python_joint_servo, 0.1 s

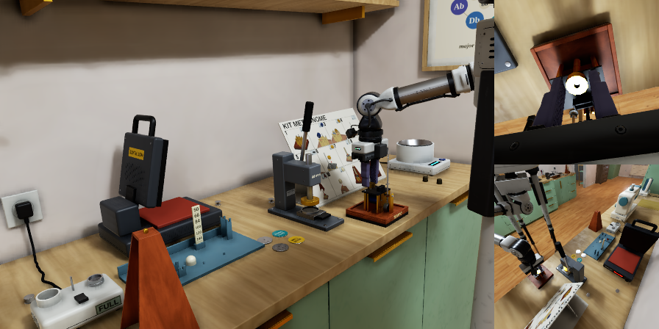R joints 56 106 -100 108 -77 76 25, 717 -23 101, -1 0 -100, 41 -91 -1, 30. Torso joints 634. Camera -248 562 446, 95 -22 -24, -24 -97 -7
arm.servo_j([0.975, 1.845, -1.747, 1.891, -1.352, 1.324, 0.445])
arm.gripper.move(0.030)
torso.move(0.634)

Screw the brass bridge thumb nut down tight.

arm.servo_j([0.981, 1.812, -1.720, 1.897, -1.381, 1.356, -0.057])
